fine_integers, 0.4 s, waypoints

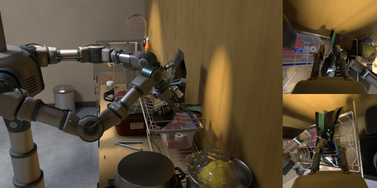R 703 -60 1194, 53 34 -78, -8 -89 -44, 31. L 746 46 1193, 64 -31 -70, 2 -91 42, 31. Base. Camera 420 -1236 1770, 10 91 -40, 99 -11 0
70279,-6046,119424,-26095,2817,-7273,3124,74602,4591,119320,25673,2257,9278,3132,0,0,0

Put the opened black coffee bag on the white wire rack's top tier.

64198,-6489,123781,-24794,2100,-7624,3124,68449,4557,123592,24628,2475,9055,3132,1,-18,0
